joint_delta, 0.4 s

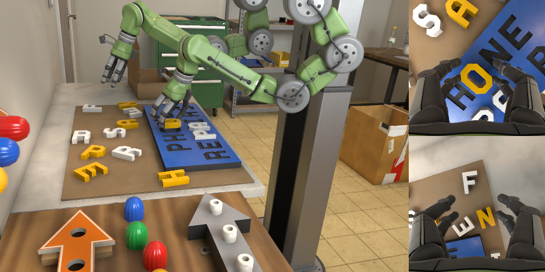R joints 6 -16 81 53 140 120 -123, 578 -250 942, 37 -3 -93, -24 -97 -6, 77, tips 18 -47 147, 18 46 147, -18 46 147, -18 -46 147. L joints -21 -42 72 87 150 120 -157, 417 21 884, 25 -29 -92, -77 -64 0, 57, tips 18 36 147, 18 -36 146, -18 -38 147, -18 38 147. Torso joints 675. Base. Camera 610 1105 1292, -26 -88 -39, -96 26 6

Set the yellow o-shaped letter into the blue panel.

R500500500500500500500501t500500500i500500500m500500500r500500500 L500502482505513479520501t500500500i500500500m500508499r500492498 B500500500
